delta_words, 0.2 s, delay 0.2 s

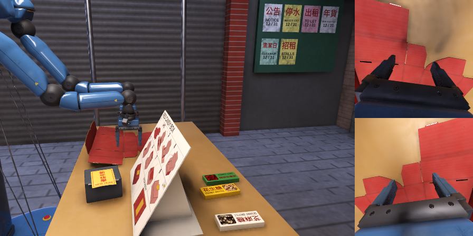R -233 441 1170, -3 100 -1, -98 -3 -19, 94. L -295 441 1481, -4 100 -1, 98 4 19, 94. Base. Camera 502, 0 26 97, 100 -1 0

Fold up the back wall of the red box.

R right 1 down 12 L right 1 down 11 B500500500
